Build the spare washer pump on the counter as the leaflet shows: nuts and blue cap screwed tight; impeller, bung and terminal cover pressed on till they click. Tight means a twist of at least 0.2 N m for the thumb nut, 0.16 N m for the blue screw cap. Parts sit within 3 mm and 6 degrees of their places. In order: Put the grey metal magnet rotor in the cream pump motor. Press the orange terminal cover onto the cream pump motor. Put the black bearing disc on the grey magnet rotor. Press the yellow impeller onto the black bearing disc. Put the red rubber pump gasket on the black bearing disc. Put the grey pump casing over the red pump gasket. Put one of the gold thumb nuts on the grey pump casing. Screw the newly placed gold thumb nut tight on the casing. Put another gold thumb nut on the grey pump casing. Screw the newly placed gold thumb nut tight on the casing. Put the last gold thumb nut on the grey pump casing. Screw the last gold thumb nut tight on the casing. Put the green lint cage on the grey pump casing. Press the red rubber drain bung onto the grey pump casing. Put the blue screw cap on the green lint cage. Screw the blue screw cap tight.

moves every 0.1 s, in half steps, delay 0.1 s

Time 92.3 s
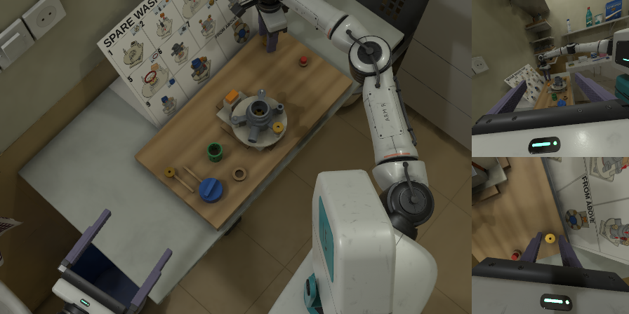C569 R516861471500600501468499595044e566789414 L448789327554507584583510446128e440839228

hold
R500500500500500500460
hold
hold
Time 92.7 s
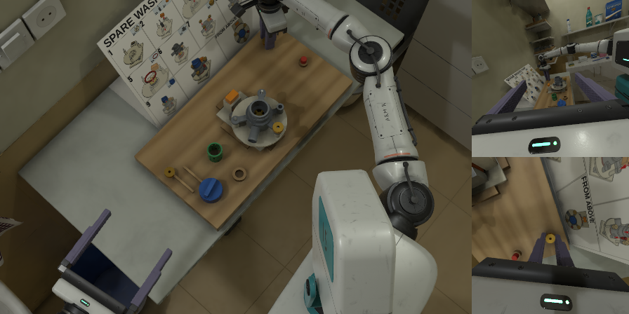C569 R516861471500600500469499595024e566789414 L448789327554507584583510446128e440839228

hold
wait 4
R496482489500490500500
R491462476500478500500
R485450451500458500500
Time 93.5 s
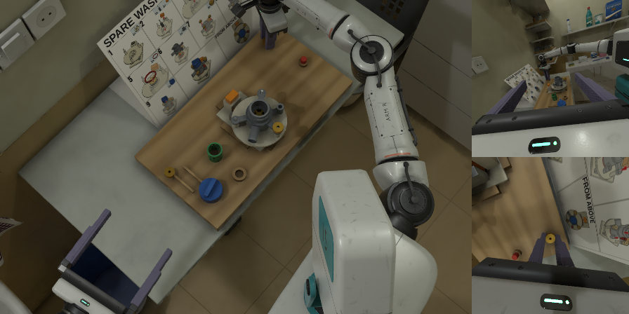C569 R516858469500600501464499593024e568787414 L448789327554507584583510446128e440839228

R479448431498438499500
R476450423498422499500
R475454420498414499500
R476458423498410499500
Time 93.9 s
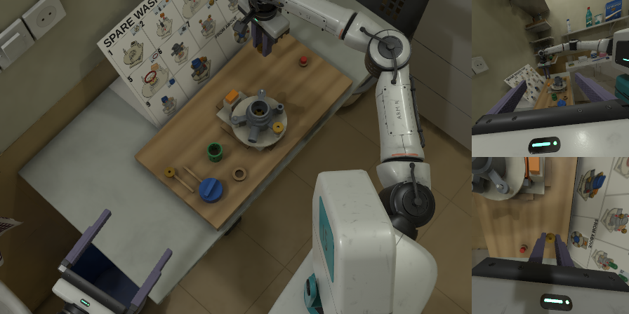C569 R511847454499600501423499564024e575782414 L448789327554507584583510446128e440839228

R477460426498408499500e503478497
R478460428498410499500
R477462430498410499500
R477466430498410499500
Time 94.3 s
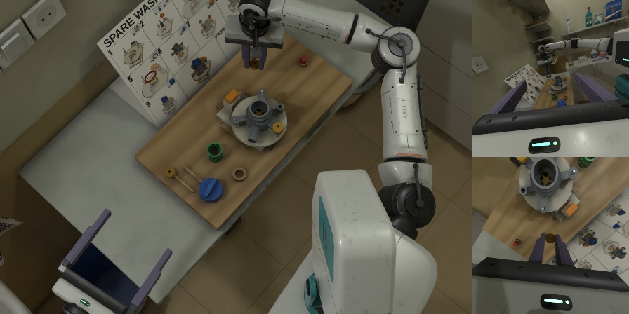C569 R505838438499600501400499500024e576779413 L448789327554507584583510446128e440839228

R475466425498410499500
R473466419498410499500
R474470418500412500500
R474482418500420500500e476484495
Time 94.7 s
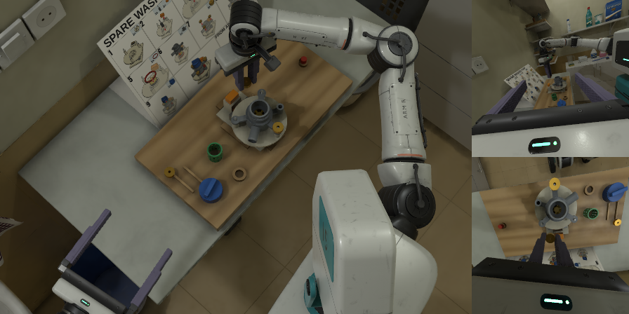C569 R499830421499600500424500435024e573776413 L448789327554507584583510446128e440839228

R475498420498432499500
R481518445498452499500
R491530472498472499500
R498522490500488500500
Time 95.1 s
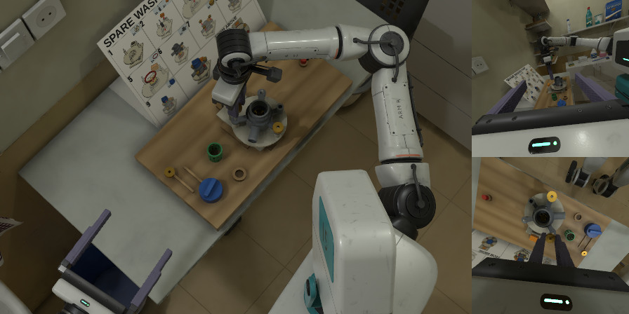C569 R495832407500600500460500408024e569776412 L448789327554507584583510446128e441839228

hold
R500500500500500500500
hold
R500500500500498500500
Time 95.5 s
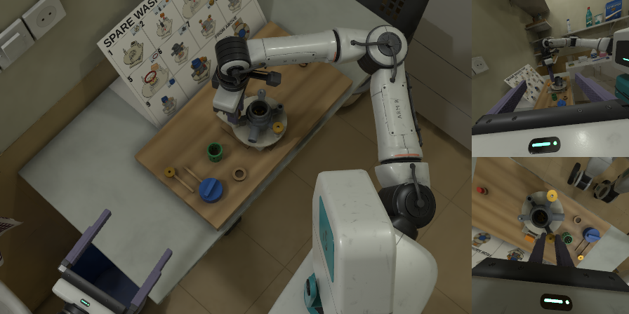C569 R494833406500600500463500407024e569776412 L448789327554507584583510446128e441839228

R499504502500486500500
R499508502500474500500
R499512502500470500500
R499512502500470500500
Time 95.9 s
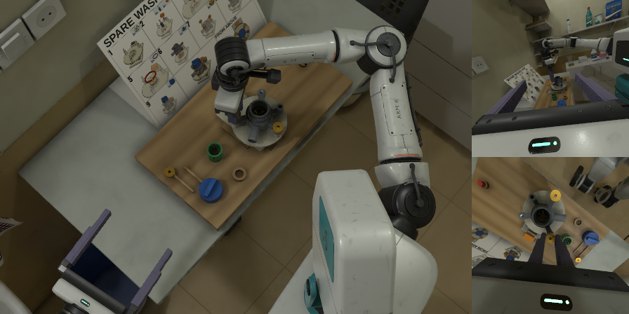C569 R494835407500600500476500403024e568778413 L448789327554507584583510446128e441839228

R499512502500480500500
R500512500500492500500
R500514500
R500514500
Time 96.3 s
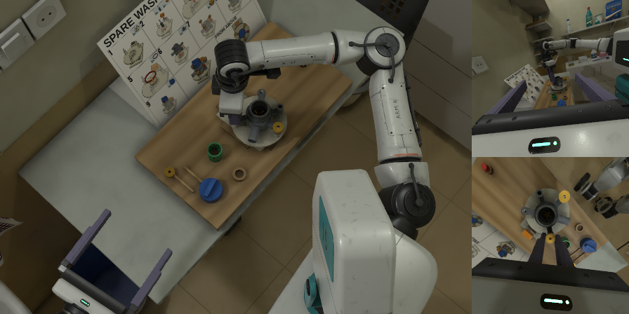C569 R494838407500600500488500401024e568779413 L448789327554507584583510446128e441839228

R500508500
hold
hold
R499502502502546501500e501492498
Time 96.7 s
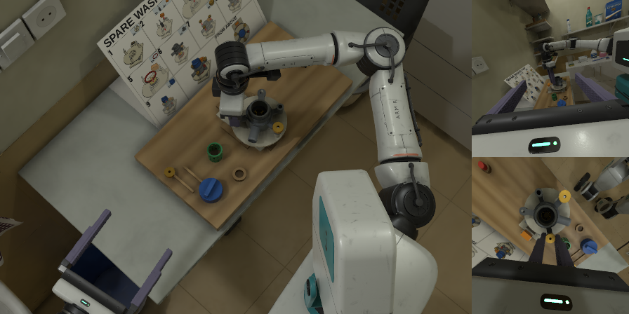C569 R494839407500600500488500401024e569779413 L448789327554507584583510446128e441839228

R499502502502592501500
R499502502502608501500
R499502502500608500500
R499502502500608500500e501490498
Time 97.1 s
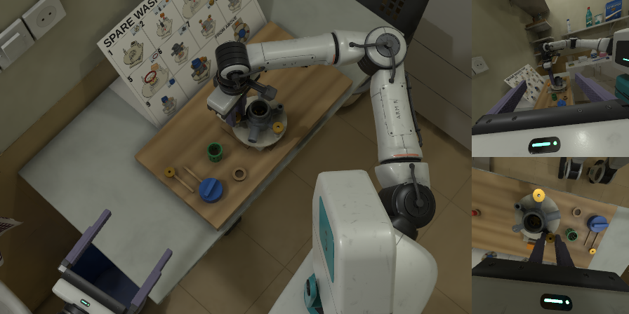C569 R494839407500600499423500436024e569778413 L448789327554507584583510446128e441839228

R499502502500608500500
R499502502500608500500
R501502503500608500500e499490497
R501502503500608500500
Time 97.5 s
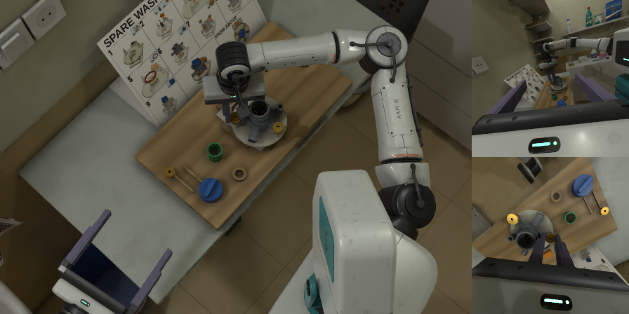C569 R494839407500600500401500514024e569776412 L448789327554507584583510446128e441839228

R501502503500610500500
R501502503500610500500
R501502503500608500500e499490497
R501502503500608500500
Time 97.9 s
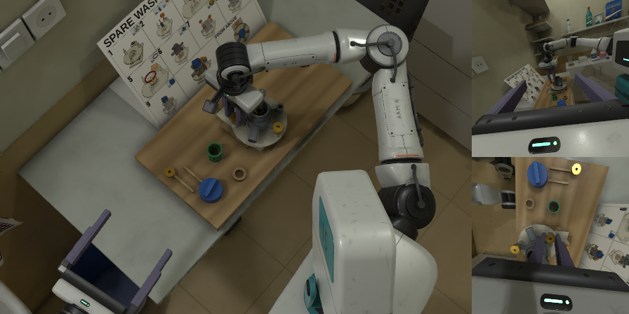C569 R494839407500600500444500583024e569774412 L448789327554507584583510446128e441839228

R502502501500608500500
R502500501500608500500e497488497
R502500501498608499500
R502500501498608499500
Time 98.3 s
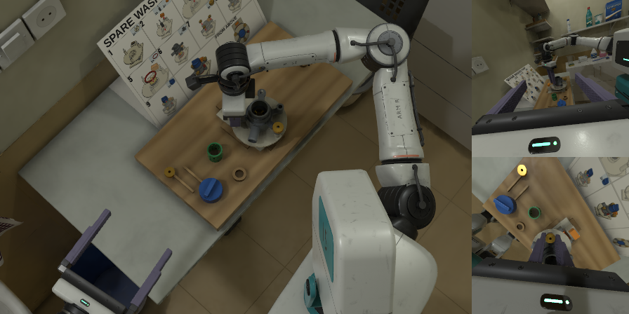C569 R494839407500600500533500594024e569772411 L448789327554507584583510446128e441839228

R502500501500610500500e500488496
R502500501500610500500
R502500501498608499500
R502500501498608499500
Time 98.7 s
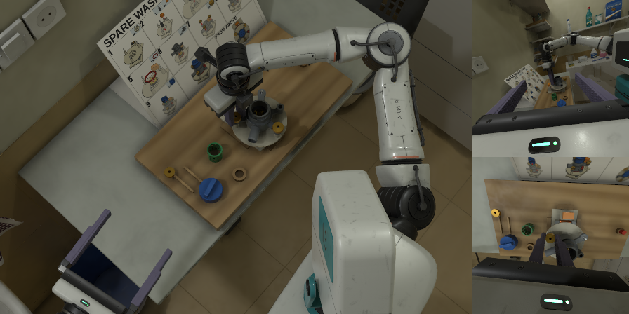C569 R494839407500600500592500539024e569770411 L448789327554507584583510446128e440839228

R500500500500608500500e500484496
R500500500500608500500
R500500500500608500500
R500500500500608500500
